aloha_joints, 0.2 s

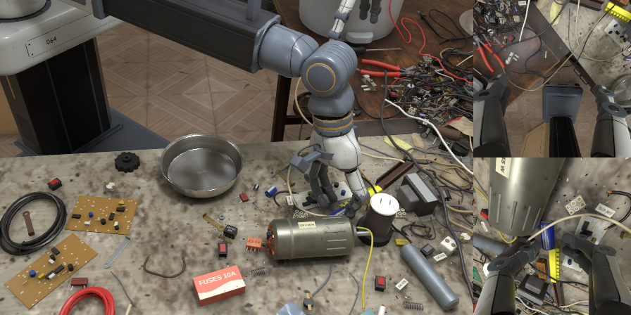R joints -7 87 274 -4 -71 -156, 808 -97 29, 28 -4 -96, -92 27 -28, 32, tips 0 -25 145, 12 24 146, -12 24 147. L joints -2 104 212 0 -104 92, 664 152 206, 0 0 -100, 0 -100 0, 126, tips 0 75 145, 12 -74 147, -12 -74 147. Torso joints 475. Camera 970 -624 617, -43 59 -69, 79 61 4
[-0.030, 1.813, 0.212, 0.000, -1.814, 1.600, 1.00, 0.000, 0.075, 0.145, 0.012, -0.074, 0.147, -0.012, -0.074, 0.147, -0.118, 1.521, 0.274, -0.073, -1.241, -2.731, 0.25, 0.000, -0.025, 0.145, 0.012, 0.024, 0.146, -0.012, 0.024, 0.147, 0.475]

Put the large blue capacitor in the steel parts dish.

[-0.030, 1.813, 0.212, 0.000, -1.814, 1.600, 1.00, 0.000, 0.075, 0.145, 0.012, -0.074, 0.147, -0.012, -0.074, 0.147, -0.115, 1.513, 0.275, -0.070, -1.234, -2.742, 0.21, 0.000, -0.022, 0.144, 0.012, 0.022, 0.145, -0.012, 0.022, 0.146, 0.475]
